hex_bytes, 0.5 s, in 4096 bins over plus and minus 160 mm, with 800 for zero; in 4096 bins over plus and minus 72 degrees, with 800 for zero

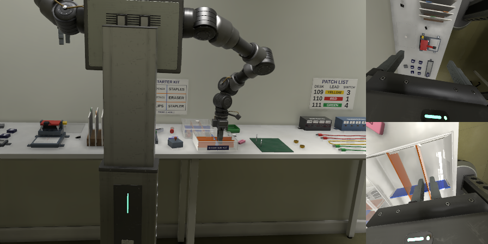R 214 591 1810, 0 100 0, 14 0 -99, 15. L -572 131 1858, 0 100 0, 5 0 -100, 110. Base. Camera 1431, 1 27 96, 100 -4 0

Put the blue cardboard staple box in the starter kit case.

6C17265598007FF6F5C27800800800800800800000800800800
